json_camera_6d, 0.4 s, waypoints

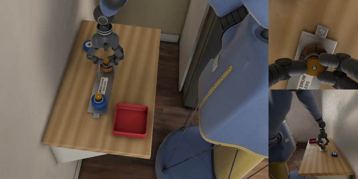R -124 -119 1209, -5 58 81, 99 -7 12, 15, tips 0 -21 157, 15 17 160, -15 17 160. Base. Camera 968, 6 -58 -81
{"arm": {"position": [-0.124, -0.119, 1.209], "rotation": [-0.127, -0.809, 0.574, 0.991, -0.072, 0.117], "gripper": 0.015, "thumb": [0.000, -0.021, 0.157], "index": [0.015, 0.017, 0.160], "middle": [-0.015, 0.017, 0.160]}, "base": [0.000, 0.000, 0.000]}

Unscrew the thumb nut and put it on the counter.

{"arm": {"position": [-0.123, -0.119, 1.208], "rotation": [-0.789, -0.523, 0.321, 0.611, -0.620, 0.492], "gripper": 0.000, "thumb": [0.000, -0.004, 0.148], "index": [0.015, 0.003, 0.152], "middle": [-0.015, 0.002, 0.152]}, "base": [0.000, 0.000, 0.000]}
